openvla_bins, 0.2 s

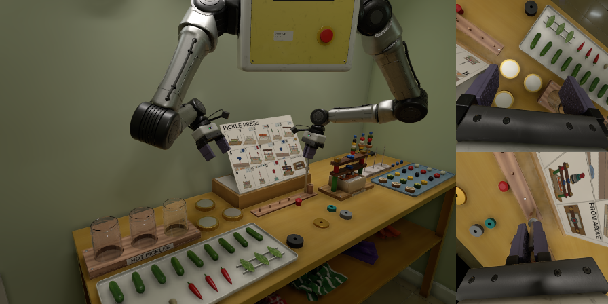R 355 15 1265, -25 94 22, -33 -30 90, 9. L -36 1 1016, 52 85 -6, -50 25 -83, 94. Base. Camera 594, 0 -95 -31

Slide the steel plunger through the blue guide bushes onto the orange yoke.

128 121 126 128 128 128 0 128 128 128 128 128 128 255 128 128 128
